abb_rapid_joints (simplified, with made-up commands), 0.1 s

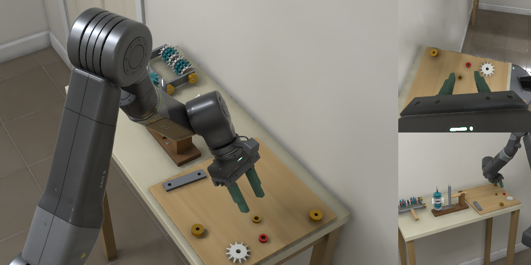R joints -5 41 100 -42 53 -51, 522 -128 97, -4 -54 -84, -100 6 0, 45. Torso joints 492. Camera -207 -527 1102, 58 43 -70, 59 -80 0
MoveAbsJ [-5.0,41.1,99.9,-42.3,53.2,-51.0], v10, fine, tool0;
g_MoveTo 45.3;
Set_torso [492.1];

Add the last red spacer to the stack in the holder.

MoveAbsJ [-0.7,43.1,102.0,-45.8,49.1,-49.1], v300, fine, tool0;
